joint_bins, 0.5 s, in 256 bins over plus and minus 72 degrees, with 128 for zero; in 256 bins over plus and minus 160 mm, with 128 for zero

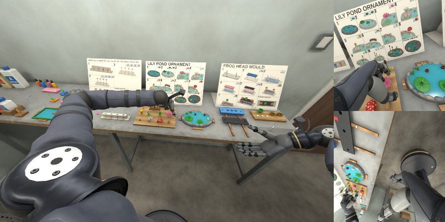R joints 53 29 -40 76 100 -93 117, 556 -62 129, -21 98 -4, -9 -6 -99, 96, tips 15 -12 123, 21 106 124, 4 106 125, -13 107 122, -28 104 102. L joints 70 66 -81 112 40 -67 104, 577 318 71, 23 -28 -93, -75 -66 1, 34, tips 15 -13 124, 15 -80 126, 6 -44 74, -10 -40 66, -21 -39 60. Torso joints 630. Base. Head 35 42. Camera 118 48 548, 61 43 -67, 57 -82 0

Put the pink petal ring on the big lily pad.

128 128 128 128 128 128 128 255 128 128 128 128 128 128 128 128 128 128 128 128 128 128 128 128 127 124 124 123 121 141 90 128 128 128 128 128 128 128 128 128 128 128 128 128 128 128 128 128 128 128 128 128
